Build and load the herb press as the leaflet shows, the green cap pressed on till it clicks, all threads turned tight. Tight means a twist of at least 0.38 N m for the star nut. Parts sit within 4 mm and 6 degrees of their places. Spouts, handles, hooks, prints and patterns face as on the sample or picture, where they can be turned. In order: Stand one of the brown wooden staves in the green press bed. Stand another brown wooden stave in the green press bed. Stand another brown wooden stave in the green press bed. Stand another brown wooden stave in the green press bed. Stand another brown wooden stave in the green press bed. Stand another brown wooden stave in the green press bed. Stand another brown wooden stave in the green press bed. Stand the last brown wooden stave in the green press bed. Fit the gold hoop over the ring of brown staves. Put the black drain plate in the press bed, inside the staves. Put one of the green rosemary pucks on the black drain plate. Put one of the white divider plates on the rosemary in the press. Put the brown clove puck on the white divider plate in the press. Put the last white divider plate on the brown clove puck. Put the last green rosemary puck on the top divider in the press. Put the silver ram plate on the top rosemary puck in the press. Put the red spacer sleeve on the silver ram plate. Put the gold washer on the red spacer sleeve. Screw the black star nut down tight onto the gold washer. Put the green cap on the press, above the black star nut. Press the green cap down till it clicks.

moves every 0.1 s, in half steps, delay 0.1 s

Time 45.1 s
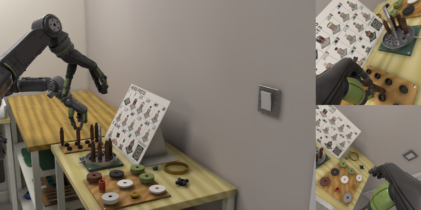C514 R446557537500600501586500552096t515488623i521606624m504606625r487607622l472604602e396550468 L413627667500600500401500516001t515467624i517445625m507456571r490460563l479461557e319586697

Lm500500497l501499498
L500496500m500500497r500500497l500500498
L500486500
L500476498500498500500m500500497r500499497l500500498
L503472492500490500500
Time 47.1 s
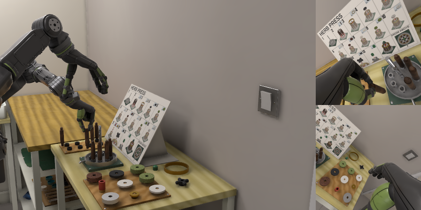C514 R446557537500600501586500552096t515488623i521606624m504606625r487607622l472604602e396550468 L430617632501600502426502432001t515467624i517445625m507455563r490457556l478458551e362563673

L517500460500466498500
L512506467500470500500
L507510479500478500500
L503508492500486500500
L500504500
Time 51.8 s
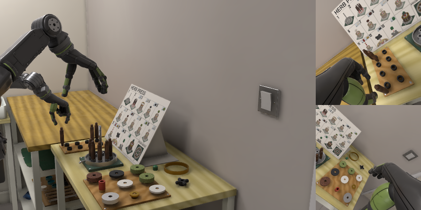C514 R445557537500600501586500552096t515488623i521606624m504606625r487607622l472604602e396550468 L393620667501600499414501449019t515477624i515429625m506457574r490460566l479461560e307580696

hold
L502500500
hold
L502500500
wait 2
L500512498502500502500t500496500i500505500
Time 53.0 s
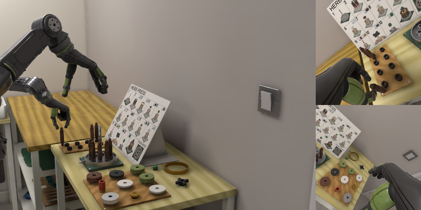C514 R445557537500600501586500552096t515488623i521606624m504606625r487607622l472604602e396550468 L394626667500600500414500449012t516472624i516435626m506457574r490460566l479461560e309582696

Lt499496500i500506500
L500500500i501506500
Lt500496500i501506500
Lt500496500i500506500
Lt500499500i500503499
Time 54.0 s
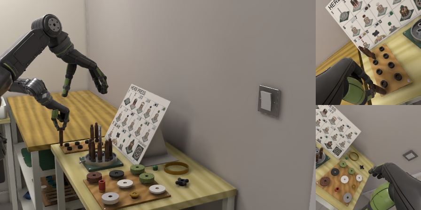C514 R445557537500600501586500552096t515488623i521606624m504606625r487607622l472604602e396550468 L394627667500600500414500449001t515467624i516446626m506457572r490460563l479461557e309582697

L502476498t501488497i502514496m500500497l501500498
L513470490500502500500i502515495m500500497r500500497l500500498
L529468476500506498500m500500497r500499497l500500498
L550476456500510498500e562462490
L568486440500512498500m500500497r500499498l500499498
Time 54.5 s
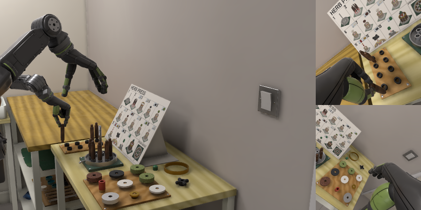C514 R445557537500600501586500552096t515488623i521606624m504606625r487607622l472604602e396550468 L397622664500600500413500451000t515466624i516445626m506457567r490460559l479460554e313579696

L575490433500512498500
L575492433500512498500
L575490433500512498500m500499498r500499498l500499498e591472466
L573490433500512498500e588474461
L573490435500510498500e584482459
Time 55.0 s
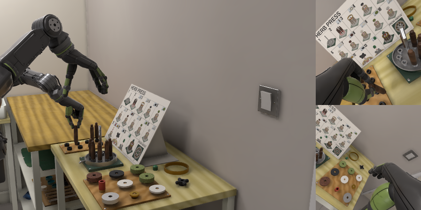C514 R446557537500600501586500552096t515488623i521606624m504606625r487607622l472604602e396550468 L417619647501600501408502461000t515466624i516445626m506456564r490459557l478459552e337570690

L571492437500512498500m500499499r499498499e578488456
L564496442500512498500
L557498449501510496500
L539506467501508496500
L518512482
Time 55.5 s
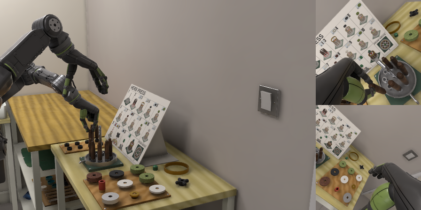C514 R446557537500600501586500552096t515488623i521606624m504606625r487607622l472604602e396550468 L435617631502600502405503470001t515466624i516445626m506455562r490457555l478458551e357567678

L505508495
hold
hold
L498498502500502500500
L498498502
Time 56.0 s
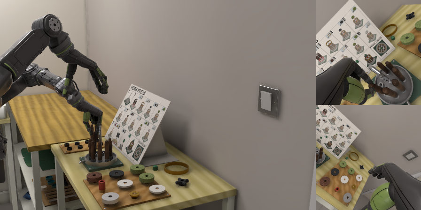C514 R446557537500600501586500552096t515488623i521606624m504606625r487607622l472604602e396550469 L438619628503600502404504472001t515466624i516445626m506455562r490457555l478458551e360568677

hold
hold
hold
L496498501
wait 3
L498502502
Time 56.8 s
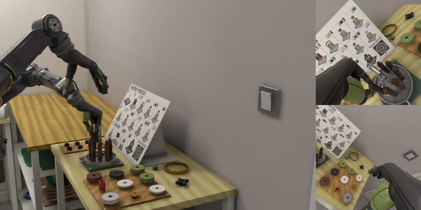C514 R446557537500600501586500552096t515488623i521606624m504606625r487607622l472604602e396550469 L438619628503600502404504473001t515466624i516445626m506455562r490457555l478458551e360568677

L497508504498500498500
L497514504
L498518502
L500516502
L498514500
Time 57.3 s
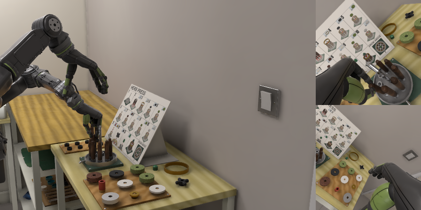C514 R446557537500600501586500552096t515488623i521606624m504606625r487607622l472604602e396550469 L438623629504600501404504473001t515466624i516445626m506455562r490457555l478458551e360570678

L498508500
hold
hold
Lt502491497i502511496
Lt501497499i501504499
Lt500501500i500499500
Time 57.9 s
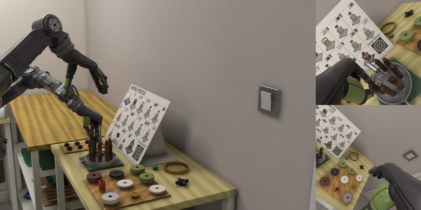C514 R446557537500600501586500552096t515488623i521606624m504606625r487607622l472604602e396550469 L438624629504600501404504473002t515467624i516445626m506455562r490457555l478458551e360571678

L498496502t500503500i499496500
L498486502t500505500i499495500
L497476506t500514500i499483499m500501505r500502504l500501504
L492474527500504500500t500509500i499486499m500501504r500501503l500501503e476488511
L487478555500510502500t500504500i499491499m500501507r500502506l501502505
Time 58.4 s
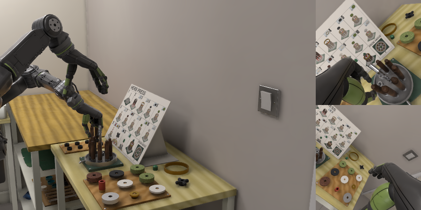C514 R446557537499600501586500552096t515488623i521606624m504606625r487607622l472604602e396550469 L438621629504600501404504473017t515476625i515434626m506456565r490458558l478459553e360570678

L481486580500512502500m500500503r500501503l501501502
L479496596500514502500m500500503r500500502l501502503
L479498602500514502500i500501500m500500502r500500502l501501503
L477496602500514502500m500500502e433524538
L477498600500514502500m500500502r500500502e438522530
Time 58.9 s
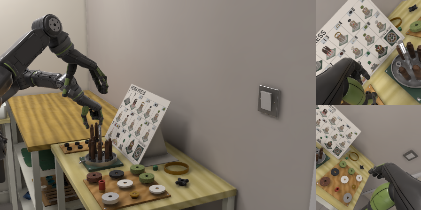C514 R446557537500600501586500552096t515488623i521606624m504606625r487607622l472604602e396550469 L433619652502600501401502485020t515478625i515429625m506456570r490459563l479461557e345574689

L479498598500514502500m500500502r500500502l500500501e444524525
L480500590500514502500m500500502r500500502l500500501e457524519
L482500578500512502500m500500502e466520514
L487506557500508500500m500500502
L492506533500506500500r500501501
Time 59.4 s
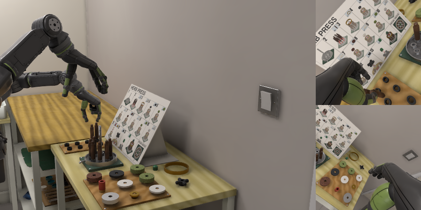C514 R446557537500600501586500552096t515488623i521606624m504606625r487607622l472604602e397550468 L427619676500600500400500497020t515478625i515429625m506457573r490459565l479462559e331580695

L496504514
hold
hold
hold
hold
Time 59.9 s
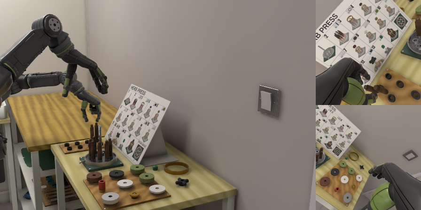C514 R446557537500600501586500552096t515488623i521606624m504606625r487607622l472604602e397550468 L427620679500600500400500499020t515478625i515429625m506457574r490460566l479462559e330582696

hold
hold
L500498498
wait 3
L498512502t500494500i500505500
L498524502502500500500
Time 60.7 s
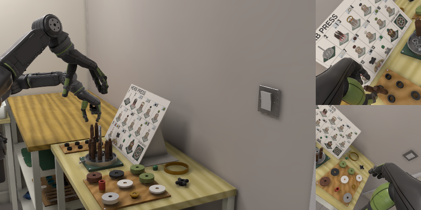C514 R446557537500600501586500552096t515488623i521606624m504606625r487607622l472604602e396550468 L427620678500600500400500499019t515477625i515429625m506457574r490460566l479462559e330582696

L498528502t500495500i500505500
L498524500t500495500i500505500
L498516500t500496500i500505500
L498506500t500495500i500505500
Lt500495500i501505500
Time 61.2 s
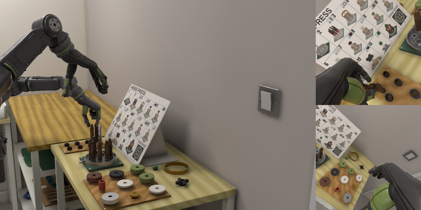C514 R446557537500600501586500552096t515488623i521606624m504606625r487607622l472604602e396550468 L427627679500600501400500499007t515469625i515437626m506457574r490460566l479462559e330585696

Lt500495500i501505500
Lt500495500i501505500
Lt500498499i500502499
Lt501494498i501506498m500500499r500500499l500499500
L500500500t501490496i501510496m500500497r500500497l501499498
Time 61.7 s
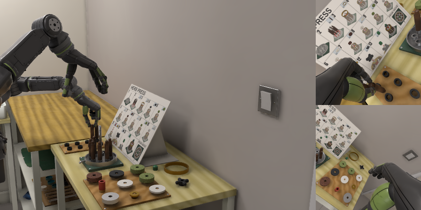C514 R446557537500600501586500552096t515488623i521606624m504606625r487607622l472604602e396550468 L427627679500600501400500499001t515465625i516441626m506456574r490460566l479461559e329585696

Lt501488496i502511496
Lm500500497r500500497l501499497
L498496500i502511496m500500497r500500497
L498486500m500500497l500500498
L500476498m500500497r500500497l500500498
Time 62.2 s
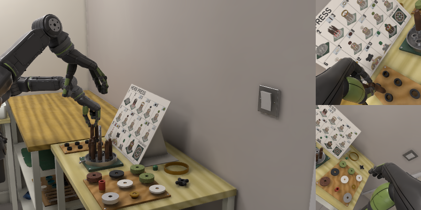C514 R446557537500600501586500552096t515488623i521606624m504606625r487607622l472604602e396550468 L427627679500600501400500499000t515464624i516442625m507456570r490460562l479460556e330585696

L507468481500504500500
L513468459500508498500m500500497r500499497l500499498
L525474433500512498500e536478487
L532484411500514498500m500500497r500499498l500499498e551476480
L535488402500514498500e555478477
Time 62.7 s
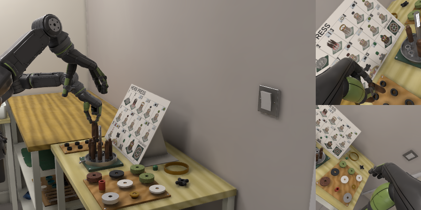C514 R446557537500600500586500552096t515488623i521606624m504606625r487607622l472604602e396550468 L431620668501600501400501505000t515464624i516442625m507456566r490459558l478459553e334581694

L535488402498514498500e560482474
L535488402498514498500t502489497m500499498r500499499l500499499
L535488404498514498500
L530494411500514498500
L526498423500512498500r500499499
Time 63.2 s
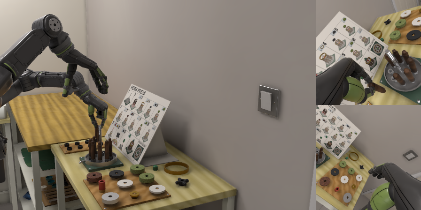C514 R446557537500600500586500552096t515488623i521606624m504606625r487607622l472604602e396550468 L441617642502600500402502518000t515464624i516442625m507455563r490458557l478458551e350576687

L517506448498508498500e533496478
L508512473498506498500e518498488
L501508490
hold
hold
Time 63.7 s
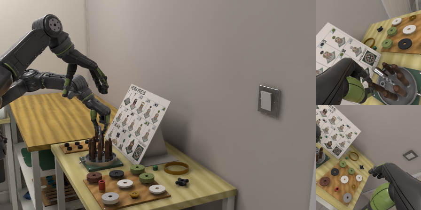C514 R446557537500600500586500552096t515488623i521606624m504606625r487607622l472604602e397550468 L445619631503600500403503524000t515464624i516442625m507455563r490457556l478458551e358576682

hold
hold
hold
L497498504
hold
Lt503488496i501510497
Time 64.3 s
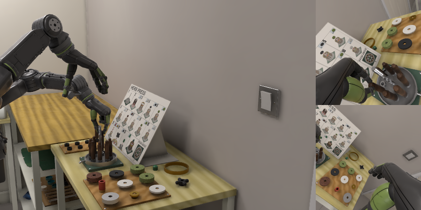C514 R446557537500600501586500552096t515488623i521606624m504606625r487607622l472604602e397550468 L445619632504600500403503524000t515464624i516442625m507455563r490457556l478458551e358576682

hold
L496498501
hold
L496500501
L494504503
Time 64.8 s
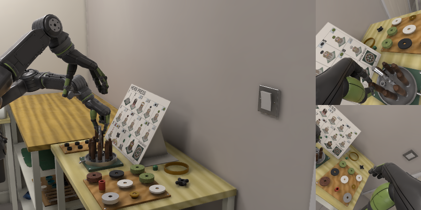C514 R446557537500600501586500552096t515488623i521606624m504606625r487607622l472604602e397550468 L445619632503600500403503524000t516463624i516442626m507455563r490457556l478458551e358576682

L494512503498500500500
L496516503t501490497i502512496
L496518501
L496518501
L496520501
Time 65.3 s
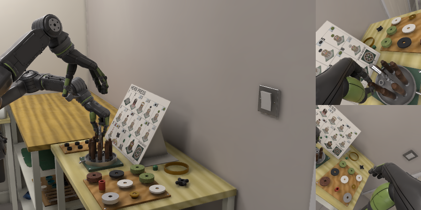C514 R446557537500600501586500552096t515488623i521606624m504606625r487607622l472604602e397550468 L444621632505600499403505524000t516463624i516442626m507455563r490457556l478458551e357577683

hold
L497520504
hold
hold
L497510504
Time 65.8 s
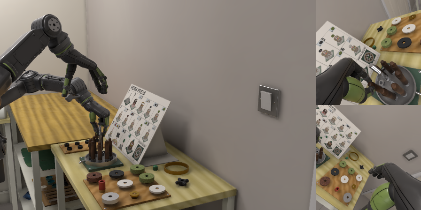C514 R445557537500600501586500552096t515488623i521606624m504606625r487607622l472604602e397550468 L444622632505600499403505524000t515463624i516442626m507455563r490457556l478458551e357578683

L497498504
L498490502
L498482500
hold
L496492501
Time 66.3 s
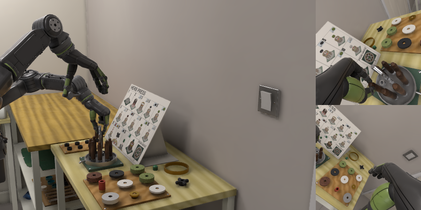C514 R446557537499600501586500552096t515488623i521606624m504606625r487607622l472604602e397550468 L444619632504600499403504524000t515464624i516442626m507455562r490457556l478458551e357577683

L498496502
hold
hold
L498502502501500496500
L498508502
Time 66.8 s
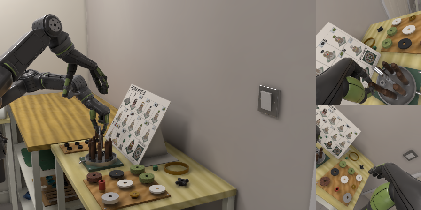C514 R446557537499600501586500552096t515488623i521606624m504606625r487607622l472604602e397550468 L444619632504600499403504524000t515464624i516442626m507455562r490457556l478458551e357577683

L498514502501500496500
L498516500
L500518500
L498516502
L498508502
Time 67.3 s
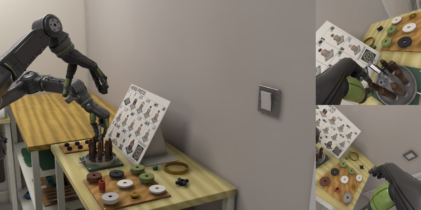C514 R446557537500600501586500552096t515488623i521606624m504606625r487607622l472604602e397550468 L444623632506600499403506524000t515464624i516442626m507455562r490457556l478458551e357579684

hold
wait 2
Lt500495498i501506498
Lt501500500i500501500
Lt500502500i500498500
Lt500504500i499496500
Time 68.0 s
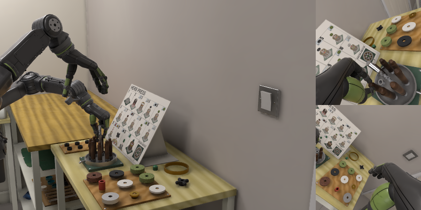C514 R446557537500600501586500552096t515488623i521606624m504606625r487607622l472604602e397550468 L444624632506600499403506524001t515465624i516442626m507455562r490457556l478458551e357579684

L498486500t500510500i499490500m500500502r500501502l500501501
L497474506498498500500t500512500i500488500m500503504r500503503l501502505e494484497
L490472533500486500500t500508500i500492500m500500505r500502506l500501503
L482480564500474502500m500501507r500501504l501502505
L476488590500468502500m500500506r500500503l501501504
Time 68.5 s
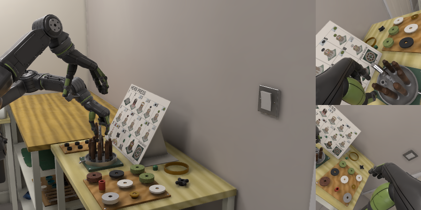C514 R446557537499600501586500552096t515488623i521606624m504606625r487607622l472604602e396550468 L444620634506600499402506520018t515476624i515430626m507457566r490460559l478460554e355577684

L474494604497464504500m499500506r500500502
L474496608499462504500m499500502r500500502l500500502e451496522
L474498608499462504500m500500502r500500502e453496518
L474498608499464504500m500500501r500500502l500500501e456498516
L474498608499464504500r500500502
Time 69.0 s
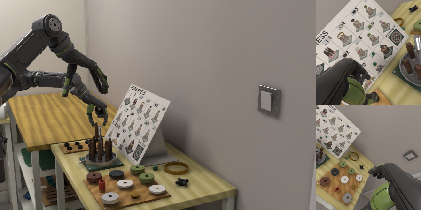C514 R446557537500600501586500552096t515488623i521606624m504606625r487607622l472604602e396550468 L437619661504600500401503488019t515477624i515429626m506457573r490460564l479461559e342576690

L477498600500466502500
L478502588502468502500
L484506562502476502500
L492506533500486502500
L496504514500494502500
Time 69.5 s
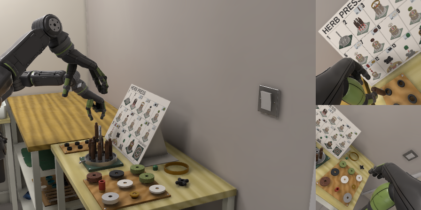C514 R446557537500600501586500552096t515488623i521606624m504606625r487607622l472604602e397550468 L431619685501600500409501459019t515477624i515429626m506457574r490460566l479461559e334578693

hold
hold
hold
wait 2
L498498498
hold
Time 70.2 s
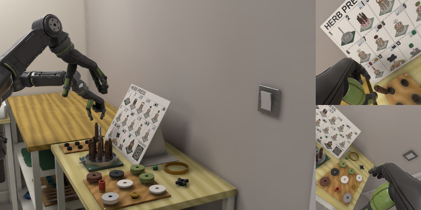C514 R446557537500600501586500552096t515488623i521606624m504606625r487607622l472604602e396550468 L431620687500600500410500457019t515477624i515429626m506457574r490460566l479461559e334578693

L500498498
hold
hold
L498512502t500495500i500506500
L496524501502498500500
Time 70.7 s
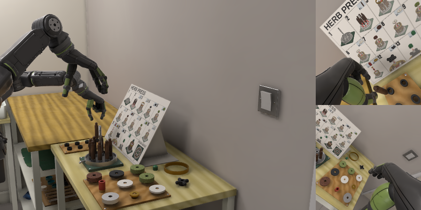C514 R446557537500600501586500552096t515488623i521606624m504606625r487607622l472604602e396550468 L431620686500600500410500457019t515477624i515429626m506457574r490460566l479461559e335578693

L496528501t500495500i500506500
L498524500500500500500t500496500i500506500
L498516500t499496500i500507500
L498506500t499496500i500507500
Lt500496500i501507500
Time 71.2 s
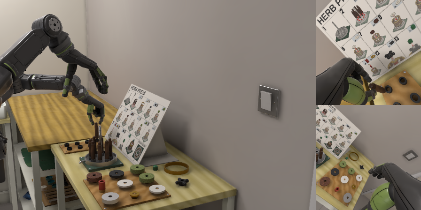C514 R446557537500600501586500552096t515488623i521606624m504606625r487607622l472604602e396550468 L431626687500600500410500456007t515470624i515438626m506457574r490460566l479461559e334581694

L500500500t500496500i501507500
Lt500495500i501507499
Lt501497499i501505498
L498500500t501492497i501508496m500500498r500499498l500500498
Lt501487496i502512495m500500497r500500497
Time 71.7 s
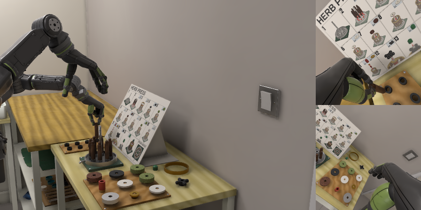C514 R446557537500600501586500552096t515488623i521606624m504606625r487607622l472604602e396550468 L431627687500600500410500456002t515468625i516445626m506457574r490460566l479461559e335581694

Lm500500497l501500497
Lm500500497r500500497
L498496500m500500497r500500497l501499498
L498486500m500500497l500500498e498488498
L500474498500498500500m500500497r500500497l500500498
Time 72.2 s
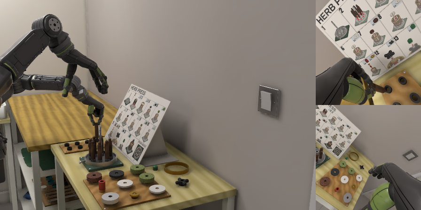C514 R446557537500600501586500552096t515488623i521606624m504606625r487607622l472604602e396550468 L431627686500600500410500456001t515466624i516445626m506457570r491460561l479460556e335581694

L508468485500490498500
L517470466500480498500m500500497r500499497l500499498
L526478443502470500500
L536484424502464500500m500500497l500499498e572464459
L541490417502462500500m500499498r499499499e581464448
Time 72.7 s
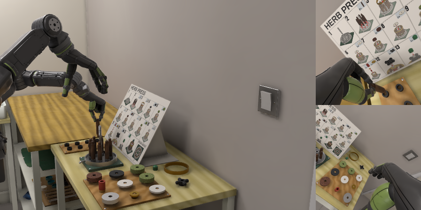C514 R445557537500600500586500552096t515488623i521606624m504606625r487607622l472604602e397550468 L434620680501600500417501444001t515466624i516445626m506456565r491459558l479459553e341575691

L539490416500462500500e584470440
L539490416500462498500e585478434
L539492418500462498500m500499499r500499499l500499499e582480426
L537492416500462500500
L533492416502462500500
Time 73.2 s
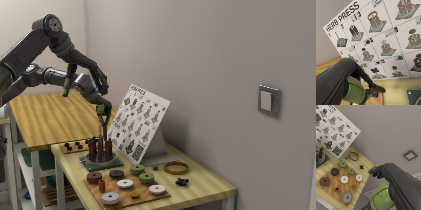C514 R446557537500600500586500552096t515488623i521606624m504606625r487607622l472604602e396550468 L446618657501600502441502419001t515466624i516445626m506455563r490458557l478459551e363568674

L527492415502462498500
L521492418500464498500
L506496426500466498500
L492502436500468500500e536516440
L487508460500478500500e525520465
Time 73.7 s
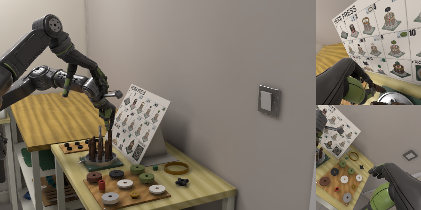C514 R446557537499600501586500552096t515488623i521606624m504606625r487607622l472604602e396550469 L453616635501600503472503404001t515466624i516445626m506454563r490458556l478458551e381567651

L492512483500486500500
L496508497
hold
hold
L498500502498500500500
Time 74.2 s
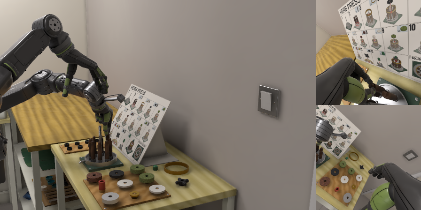C514 R446557537500600500586500552096t515488623i521606624m504606625r487607622l472604602e396550469 L451619630501600503484503401001t515466624i516445626m506454563r490458556l478458551e384570646

L498504502496500499500
L497506504494500499500
L497508504
L498512502498500500500
L498514502498500500500
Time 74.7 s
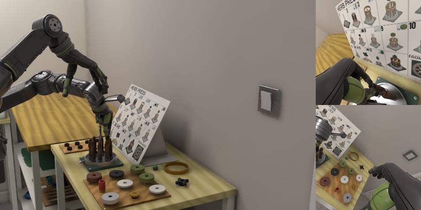C514 R446557537500600501586500552096t515488623i521606624m504606625r487607622l472604602e396550469 L451621630501600500484500401001t515466624i516445626m506454563r490458556l478458551e384571648

L498514502
L498512502t502489496r500499500
hold
hold
L496498499
